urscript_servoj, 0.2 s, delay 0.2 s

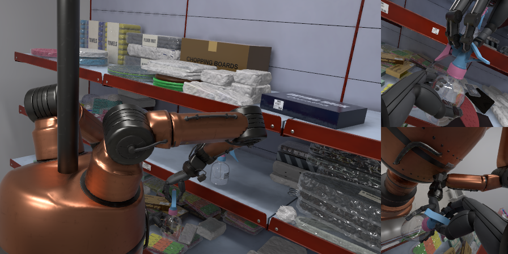R joints 29 74 39 101 134 -46 92, 379 -37 1132, 1 -3 -100, -59 80 -3, 12, tips 11 28 103, 19 50 104, 3 54 104, -11 56 103. L joints 29 109 9 102 -41 -84 32, 379 -46 1027, 42 -85 -31, -89 -46 4, 61, tips 13 -2 104, 18 -76 106, 3 -77 105, -10 -77 102. Torso joints 487. Camera -484 -770 1720, 75 60 -27, 64 -76 10
servoj([0.5037, 1.2871, 0.6801, 1.7567, 2.3396, -0.8082, 1.6027]) # right
rq_move(218) # right
set_thumb([0.011, 0.028, 0.103]) # right
set_index([0.019, 0.050, 0.104]) # right
set_middle([0.003, 0.054, 0.104]) # right
set_ring([-0.011, 0.056, 0.103]) # right
servoj([0.5097, 1.9095, 0.1544, 1.7775, -0.7077, -1.4584, 0.5596]) # left
rq_move(61) # left
set_thumb([0.013, -0.002, 0.104]) # left
set_index([0.018, -0.076, 0.106]) # left
set_middle([0.003, -0.077, 0.105]) # left
set_ring([-0.010, -0.077, 0.102]) # left
set_torso([0.487])

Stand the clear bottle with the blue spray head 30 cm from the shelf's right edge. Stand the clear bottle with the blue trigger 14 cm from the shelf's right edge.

servoj([0.4663, 1.2453, 0.7090, 1.7869, 2.3052, -0.8792, 1.5118]) # right
rq_move(128) # right
set_thumb([0.013, 0.014, 0.104]) # right
set_index([0.017, 0.065, 0.105]) # right
set_middle([0.003, 0.064, 0.105]) # right
set_ring([-0.010, 0.065, 0.103]) # right
servoj([0.5104, 1.9101, 0.1547, 1.7794, -0.7067, -1.4610, 0.5576]) # left
rq_move(107) # left
set_thumb([0.014, -0.035, 0.100]) # left
set_index([0.017, -0.057, 0.105]) # left
set_middle([0.003, -0.066, 0.104]) # left
set_ring([-0.010, -0.071, 0.102]) # left
